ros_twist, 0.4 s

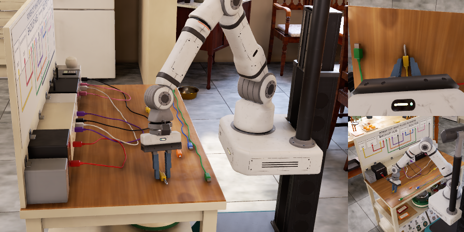R 431 382 775, -4 26 -97, 98 18 0, 22. Base. Camera 555 1654 1471, -11 -92 -37, -99 11 3

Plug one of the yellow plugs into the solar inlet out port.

twist: {linear: {x: 0.000, y: 0.001, z: -0.001}, angular: {x: 0.00, y: 0.01, z: 0.00}}
gripper: {position: 0.000}
cmd_vel: {linear: {x: 0.000, y: 0.000}, angular: {z: 0.000}}
